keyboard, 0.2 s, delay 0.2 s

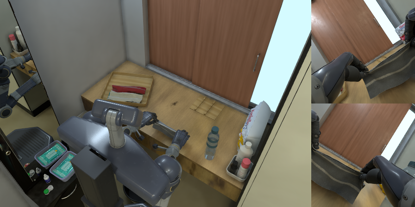R 137 1327 1029, 29 67 68, 36 -74 57, 0, tips 16 42 126, 19 54 127, 4 48 126, -12 46 120, -28 49 109. L -16 1326 1143, 58 68 45, -47 73 -49, 0, tips 14 -39 126, 24 -50 125, 3 -51 126, -13 -47 122, -28 -49 109. Base. Camera 2235, -1 72 70, 100 1 0

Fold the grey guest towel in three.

R> d16 r4 w24 k1 L> d16 r5 w26 k1
